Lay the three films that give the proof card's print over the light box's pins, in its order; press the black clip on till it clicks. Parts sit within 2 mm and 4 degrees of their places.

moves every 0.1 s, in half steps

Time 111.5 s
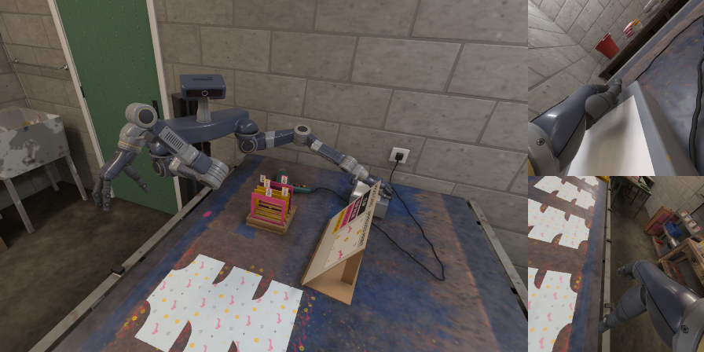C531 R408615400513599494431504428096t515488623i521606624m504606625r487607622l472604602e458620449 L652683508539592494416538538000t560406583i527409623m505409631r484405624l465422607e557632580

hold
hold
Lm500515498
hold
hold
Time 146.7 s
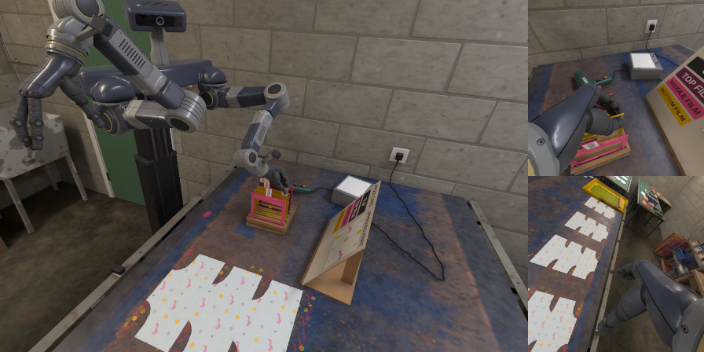C531 R408553368515599497448505414096t515488623i521606624m504606625r487607622l472604602e448559427 L529650470553582477464497407002t515462625i524445626m506444626r490460566l479461560e516568514

Lt500496499
Lt501482492i498509496m500508495r500500499l500500499
Lt504466483i496516492m499514491r500500497l501500497
Lt506456473i494521488m498519487
Lt506458474r500500497
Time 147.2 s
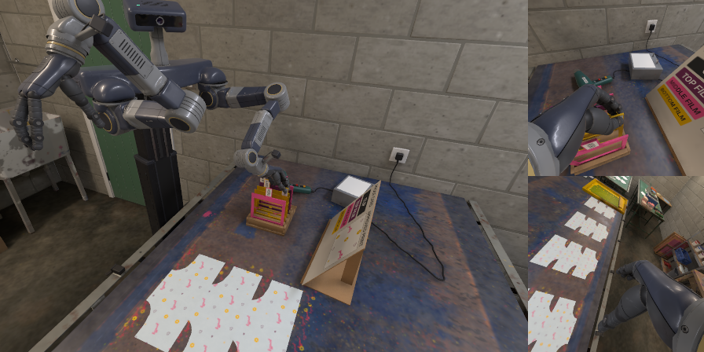C531 R408553368515599497448505414096t515488623i521606624m504606625r487607622l472604602e448559427 L529650470553582477465497407000t515459624i525447625m507446625r490460563l479461557e516568514

L497494503t506458474m497519488r500500497l501500497
L497474503
L501450501499500501500r500500497
L513432502497498503500r500500497l500500498
L525422504496498504500
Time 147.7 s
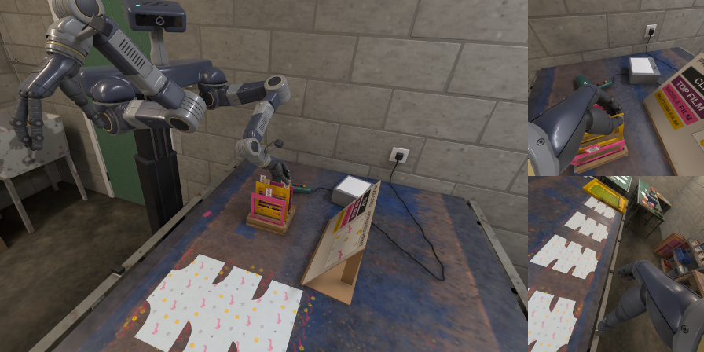C531 R408553368515599497448505414096t515488623i521606624m504606625r487607622l472604602e448559427 L531638470552582476465495406000t515459624i525447625m506446625r490460559l479461554e517561517

L545422506491498508500
L566424508487494512500r500499498l500499498
L581430516482492513500e510474574
L585440523479492513500e515502580
L583452536475488514500t507458474i494521489r499499499l500499499e518526586
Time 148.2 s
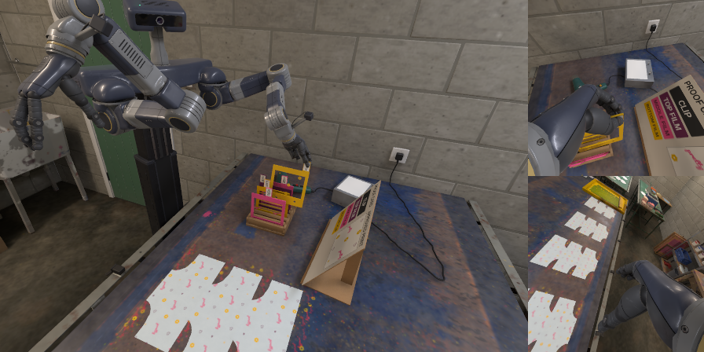C531 R408553368515599497448505414096t515488623i521606624m504606625r487607622l472604602e448559427 L551619474544583466473476407000t515459624i525447625m506446625r490460557l479460552e519552537

L577462547474484515500e516544585
L565474552475480514500e510540571
L553488554475478511500t508459474i495522489r500498499l500499500
L543500555474476510500
L538510560475474508500
